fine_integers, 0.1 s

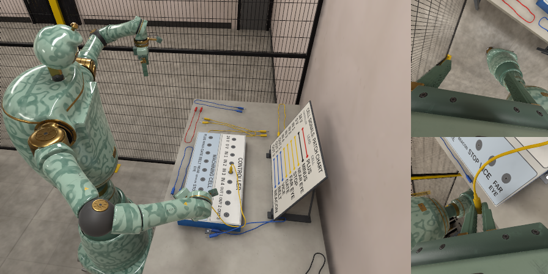R 428 -300 134, -26 60 -76, 54 -56 -62, 12. L 301 407 326, 0 0 -100, 0 -100 0, 110. Base. Camera 457 -934 1024, 7 74 -67, 99 -12 -2
42753,-30018,13433,-22958,-8170,595,1159,30147,40700,32571,31413,9,-4,11000,0,0,0

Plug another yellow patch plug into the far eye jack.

43602,-29967,12706,-20809,-9495,-1186,14,30161,40732,32548,31416,9,-7,11000,19,9,5
